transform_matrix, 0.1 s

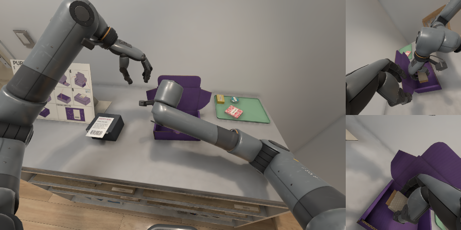R 561 53 954, 1 -1 -100, 100 5 1, 47, tips 17 9 124, 26 72 125, 6 72 125, -15 71 121. L 564 159 1131, 0 0 -100, -37 93 0, 40, tips 17 -18 124, 26 -74 125, 6 -75 125, -15 -75 121. Base. Camera 131 4 1386, 70 4 -71, 5 -100 0
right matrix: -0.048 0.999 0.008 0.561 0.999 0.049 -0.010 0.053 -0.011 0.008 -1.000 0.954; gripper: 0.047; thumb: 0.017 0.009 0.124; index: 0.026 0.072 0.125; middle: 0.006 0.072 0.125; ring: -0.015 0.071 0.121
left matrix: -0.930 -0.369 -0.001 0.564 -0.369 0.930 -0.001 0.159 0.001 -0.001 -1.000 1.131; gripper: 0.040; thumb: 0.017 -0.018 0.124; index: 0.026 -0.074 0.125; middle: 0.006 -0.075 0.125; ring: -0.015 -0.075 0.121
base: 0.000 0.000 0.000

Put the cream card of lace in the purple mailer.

right matrix: -0.031 0.999 0.008 0.560 0.999 0.031 -0.010 0.052 -0.011 0.008 -1.000 0.939; gripper: 0.032; thumb: 0.018 0.027 0.122; index: 0.025 0.061 0.123; middle: 0.006 0.068 0.124; ring: -0.015 0.069 0.121
left matrix: -0.930 -0.369 -0.001 0.565 -0.369 0.930 -0.001 0.159 0.002 -0.001 -1.000 1.131; thumb: 0.017 -0.019 0.124
